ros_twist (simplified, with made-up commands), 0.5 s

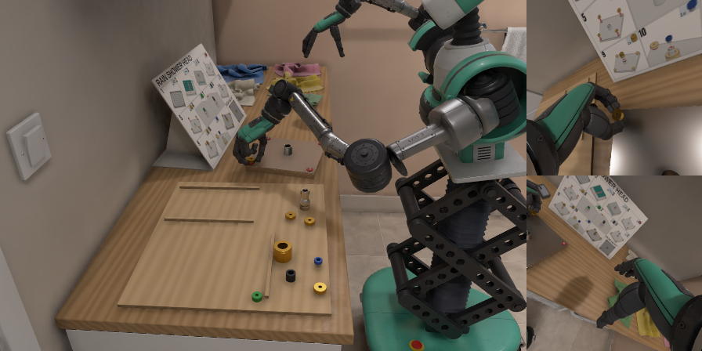R 399 -327 239, 0 0 -100, 100 0 0, 96, tips 15 -12 123, 21 106 124, 4 106 125, -13 107 122, -28 104 102. L 607 44 35, 0 -2 -100, -96 -28 0, 24, tips 16 -27 124, 23 -68 125, 6 -65 125, -10 -40 65, -21 -39 59. Base. Camera 446 1185 625, 10 -87 -49, -100 -10 -3

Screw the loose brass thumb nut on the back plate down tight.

right_twist: {linear: {x: 0.000, y: 0.000, z: 0.000}, angular: {x: 0.00, y: 0.00, z: 0.00}}
right_gripper: {position: 0.096}
right_thumb: {thumb_x: 0.000, thumb_y: 0.000, thumb_z: 0.000}
right_index: {index_x: 0.000, index_y: 0.000, index_z: 0.000}
right_middle: {middle_x: 0.000, middle_y: 0.000, middle_z: 0.000}
right_ring: {ring_x: 0.000, ring_y: 0.000, ring_z: 0.000}
right_little: {little_x: 0.000, little_y: 0.000, little_z: 0.000}
left_twist: {linear: {x: -0.001, y: 0.000, z: 0.001}, angular: {x: 0.00, y: 0.00, z: 0.36}}
left_gripper: {position: 0.001}
left_thumb: {thumb_x: 0.005, thumb_y: -0.059, thumb_z: -0.022}
left_index: {index_x: -0.003, index_y: 0.027, index_z: -0.009}
left_middle: {middle_x: -0.002, middle_y: 0.026, middle_z: -0.013}
left_ring: {ring_x: 0.002, ring_y: 0.000, ring_z: -0.006}
left_little: {little_x: 0.002, little_y: 0.000, little_z: -0.006}
cmd_vel: {linear: {x: 0.000, y: 0.000}, angular: {z: 0.000}}
